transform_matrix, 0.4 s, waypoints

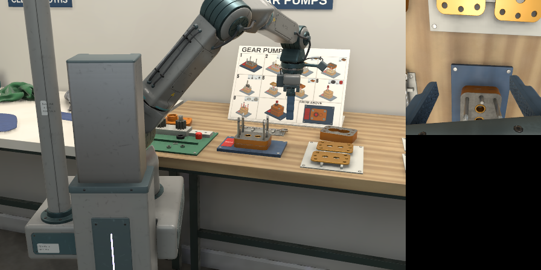R 319 -451 118, 0 1 -100, -99 17 0, 91. Camera -1068 -212 492, 95 2 -31, 2 -100 -1
matrix: -0.170 -0.985 0.004 0.319 -0.985 0.170 0.006 -0.451 -0.007 -0.003 -1.000 0.118; gripper: 0.091

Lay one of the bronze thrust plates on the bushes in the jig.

matrix: -0.300 -0.954 0.002 0.298 -0.954 0.300 -0.002 -0.588 0.002 -0.002 -1.000 0.051
